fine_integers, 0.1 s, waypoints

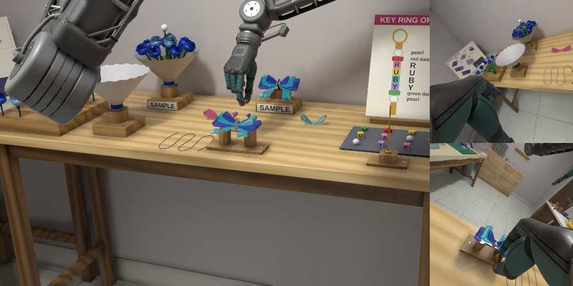R 375 -249 913, 0 0 -100, -21 98 0, 6, tips 16 33 124, 16 62 125, 7 45 62, -10 43 56. L 441 159 1065, 0 -1 -100, -91 42 0, 96, tips 15 12 123, 21 -106 124, 4 -106 125, -13 -107 122. Base. Camera -611 885 1348, 65 -67 -34, -73 -68 -6
37509,-24859,91315,-3236,31204,-31,579,1570,3276,12426,1588,6245,12537,687,4464,6249,-997,4272,5567,44065,15876,106465,16857,-26473,73,9600,1510,1199,12309,2109,-10565,12424,398,-10619,12530,-1253,-10688,12155,0,0,0

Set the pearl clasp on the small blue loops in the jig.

36336,-21672,92315,-3487,31229,26,0,1697,4388,12115,1740,5119,12205,682,4490,6331,-995,4276,5559,44012,15870,106464,16803,-26473,53,9600,1503,1195,12310,2112,-10563,12425,397,-10616,12531,-1257,-10688,12155,1,-33,0
